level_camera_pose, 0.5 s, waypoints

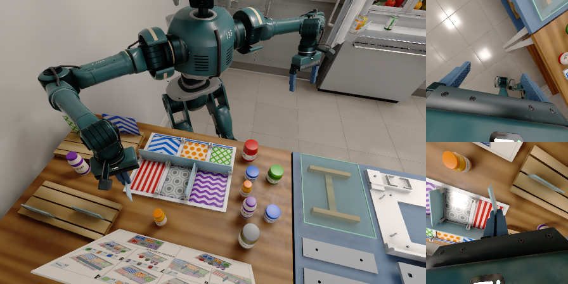R -247 584 307, 0 100 0, -93 -1 -37, 2. L 391 526 733, 15 95 -26, -86 0 -51, 110. Base. Camera 710, 3 78 62, 100 -3 0
R438646327500600500407499463002 L598631433515595474414500449110 B500500500

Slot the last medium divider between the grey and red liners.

R459647344500600500401500516000
